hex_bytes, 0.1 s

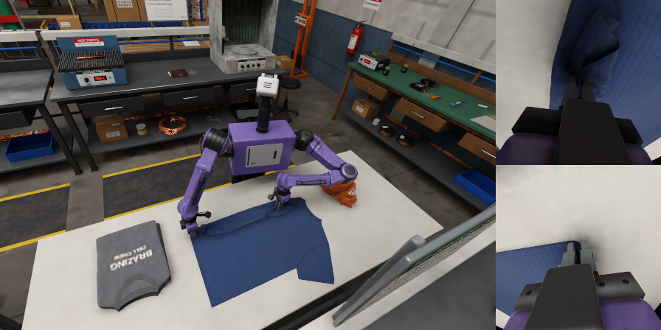R -206 1068 645, 0 100 0, -43 0 90, 13. L 254 1065 839, 0 100 0, 43 0 -90, 12. Base. Camera 1909, 5 67 74, 100 -7 0

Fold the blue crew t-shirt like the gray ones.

8017F3807800800800C4A800807800800800800CD2800800800
